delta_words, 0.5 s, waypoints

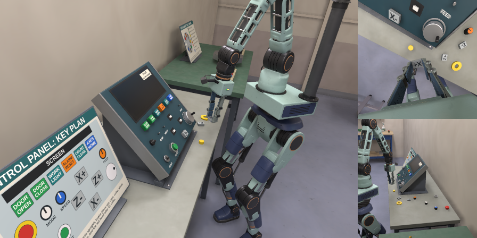R 204 550 1099, -8 100 4, -47 -7 88, 31. Base. Camera 1480, 4 47 88, 100 -9 0

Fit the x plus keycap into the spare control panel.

R left 45 up 22 near 80 tipaway 9 ccw 46 tipleft 6 close 9 B500500500
